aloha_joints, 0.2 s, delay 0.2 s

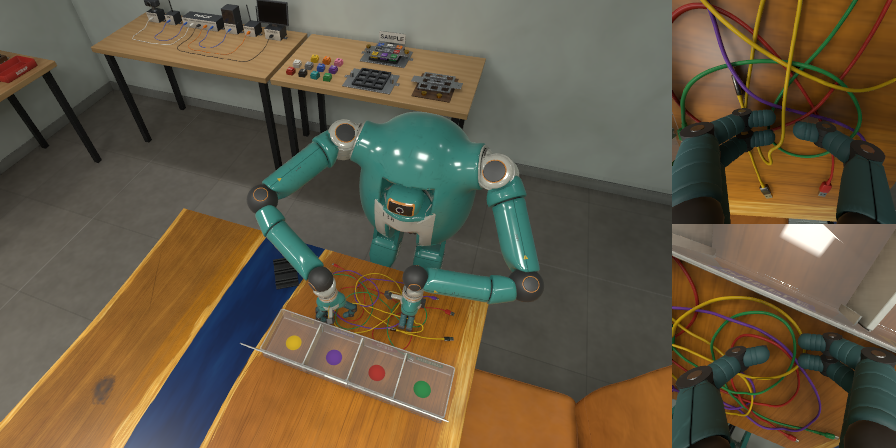R joints 80 50 -85 97 -93 63 -52, 436 -113 778, -8 17 -98, 41 -89 -19, 28, tips 0 -23 129, 12 22 131, -12 22 131. L joints 59 41 -64 114 59 -93 81, 360 98 773, 1 0 -100, -100 -4 -1, 17, tips 0 18 129, 12 -16 131, -12 -16 131. Torso joints 468. Base. Camera 1056 182 2017, -60 -28 -75, -37 93 -4
[1.028, 0.719, -1.109, 1.995, 1.023, -1.617, 1.421, 0.13, 0.000, 0.018, 0.129, 0.012, -0.016, 0.131, -0.012, -0.016, 0.131, 1.395, 0.870, -1.483, 1.695, -1.621, 1.108, -0.902, 0.22, 0.000, -0.023, 0.129, 0.012, 0.022, 0.131, -0.012, 0.022, 0.131, 0.468, 0.000, 0.000, 0.000]

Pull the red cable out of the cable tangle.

[1.023, 0.717, -1.113, 1.992, 1.015, -1.612, 1.420, 0.07, 0.000, 0.014, 0.130, 0.012, -0.012, 0.131, -0.012, -0.012, 0.131, 1.393, 0.869, -1.484, 1.694, -1.623, 1.106, -0.902, 0.22, 0.000, -0.023, 0.129, 0.012, 0.022, 0.131, -0.012, 0.022, 0.131, 0.468, 0.000, 0.000, 0.000]
